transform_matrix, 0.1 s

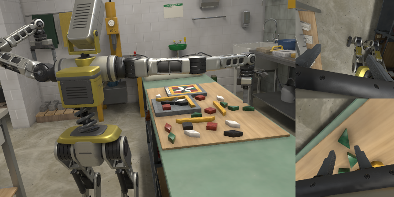R 160 -773 933, 0 1 -100, -97 26 0, 46. L 281 339 1179, 0 0 -100, 0 -100 0, 110. Base. Camera -1105 -437 1368, 94 13 -31, 11 -99 -8
right matrix: -0.262 -0.965 0.002 0.160 -0.965 0.262 0.008 -0.773 -0.008 0.000 -1.000 0.933; gripper: 0.046
left matrix: 1.000 0.000 0.002 0.281 0.000 -1.000 0.000 0.339 0.002 0.000 -1.000 1.179; gripper: 0.110
base: 0.000 0.000 0.000

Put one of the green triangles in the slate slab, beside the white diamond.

right matrix: -0.293 -0.956 -0.001 0.156 -0.956 0.293 -0.004 -0.788 0.004 0.000 -1.000 0.930
